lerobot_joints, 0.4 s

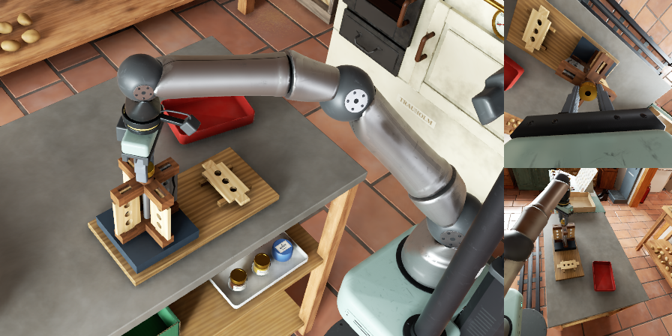R joints -33 42 41 51 -26 93 22, 435 484 217, 0 0 -100, -66 75 0, 32. Torso joints 372. Base. Camera -283 911 1183, 47 -46 -75, -62 -78 9
{"j1.pos": -32.8, "j2.pos": 42.5, "j3.pos": 40.7, "j4.pos": 51.2, "j5.pos": -26.2, "j6.pos": 93.5, "j7.pos": 21.7, "grip.pos": 29, "t1.pos": 372.2, "forward.pos": 0.0, "left.pos": 0.0, "turn_left.pos": 0.0}

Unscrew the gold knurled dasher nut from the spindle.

{"j1.pos": -29.4, "j2.pos": 45.1, "j3.pos": 50.5, "j4.pos": 50.9, "j5.pos": -33.2, "j6.pos": 95.4, "j7.pos": -25.2, "grip.pos": 18, "t1.pos": 372.6, "forward.pos": 0.0, "left.pos": 0.0, "turn_left.pos": 0.0}
